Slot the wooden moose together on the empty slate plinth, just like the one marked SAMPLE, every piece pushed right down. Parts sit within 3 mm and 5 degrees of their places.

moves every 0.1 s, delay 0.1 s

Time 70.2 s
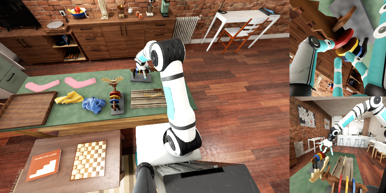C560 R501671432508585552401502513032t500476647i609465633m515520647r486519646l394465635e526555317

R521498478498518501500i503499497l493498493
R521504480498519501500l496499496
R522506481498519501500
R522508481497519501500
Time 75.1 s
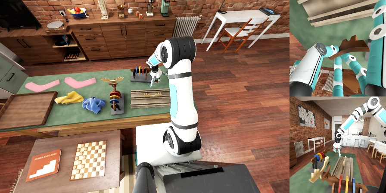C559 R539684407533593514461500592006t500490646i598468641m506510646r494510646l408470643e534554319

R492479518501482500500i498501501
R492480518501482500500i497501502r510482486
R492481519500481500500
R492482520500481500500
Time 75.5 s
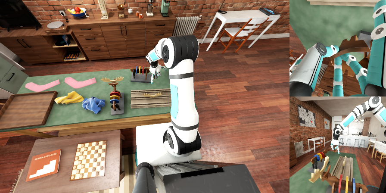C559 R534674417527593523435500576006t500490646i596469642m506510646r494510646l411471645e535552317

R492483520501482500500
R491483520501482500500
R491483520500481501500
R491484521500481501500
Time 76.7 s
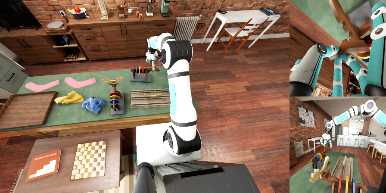C560 R520662446504594535401500510006t500490646i594469643m506510645r494510646l411471645e535561325

R501505498
hold
hold
Ri498500501r509481486
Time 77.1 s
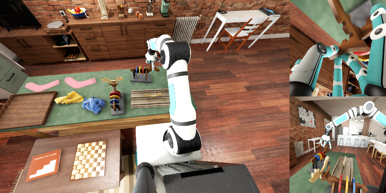C560 R520665447503593535400500509006t500490646i592470644m506510646r494510646l411471645e535563326

hold
R502501498500500498500
R503503499500500497500
R502505499
R502506498
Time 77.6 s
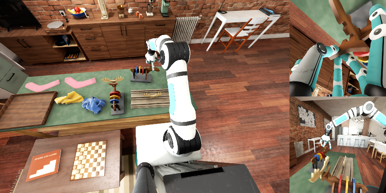C560 R520665447506593535400502509006t500490646i591470645m506510646r494509646l411471645e535563327

R502507497500500500500
R502508498
R501511498m491481487
R501513498
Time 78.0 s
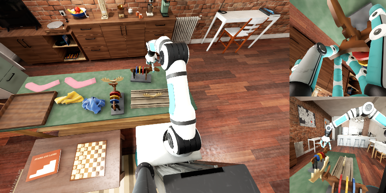C560 R521668447506593535400503509006t500490646i591470645m506510646r494509646l411471645e534565328

R501512498
R502508498
R502504498
hold
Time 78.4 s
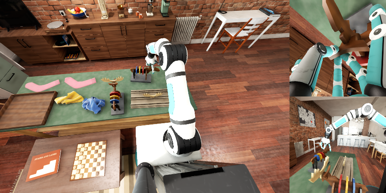C560 R521673447506593535400503509006t500490646i591470645m507510646r494509646l411471645e534567329

hold
R501501498t500518488m493485490r507485490
R501502498t500506496m498495497r502495497
Rt500499500m500501500r500501500
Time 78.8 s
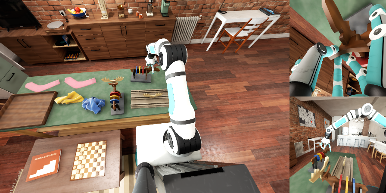C560 R521674447506593535400503509006t500490646i591470645m507510646r494509646l411471645e534567329

Rr500501500
Rm501501500r500501500
Rt500500499r500500499
R501497498t500498499m502502499r499502499
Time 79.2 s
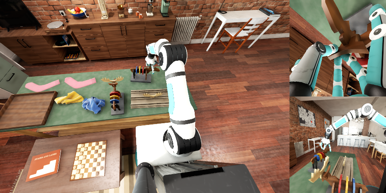C560 R521674447506593535400503509010t500487646i591470645m507512646r492511646l411471645e534567329

R501494498t500492500i507498496m505506500r496506500l492498496
R501491498t500488500i513496492m508509500r493509500l487496493
R501487497t500491501i516495489m505506501r494507501l487496492
R501477495i515495489r497503501l487496491
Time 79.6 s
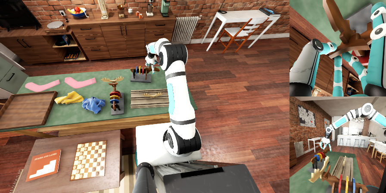C560 R521672447506594535400503509022t500481646i596469642m511516646r489516646l405469642e534566329

R501469491500501500500i511497492r499501501l489496491
R502471477500506500500
R504480463500511500500i503499497l494498495
R505491460500515500500
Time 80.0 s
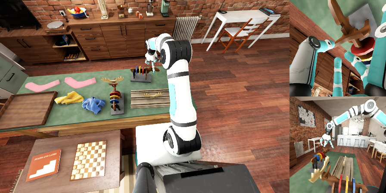C560 R521661442507593535401503513032t500476647i611464631m514519646r486519647l391464632e535558322

R504501463500518500500i503499497
R504508466500519500500
R505510467500519500500
R505511467500519500500
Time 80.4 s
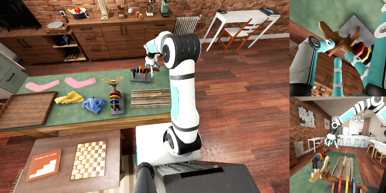C559 R522660426515593533407502537032t500476647i611464631m514519646r486519647l387463629e534549314

R505511467500519500500
R504512468500519500500
R504514468500519500500
R505515469500519500500
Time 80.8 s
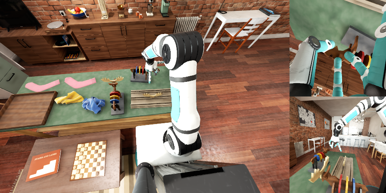C559 R524665413524593528422502562032t500476647i612464630m514519646r486519647l387463629e533546309

R505515469500519500500
R504516469500519500500
R504517470501519500500
R505519471501519500500
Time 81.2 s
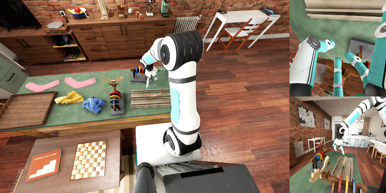C559 R526672399531593520442501582032t500476647i612464630m514519646r486519647l387463629e531545307

R505520472500519500500
R504520472500519500500
R504521473500519499500
R504524474500518499500
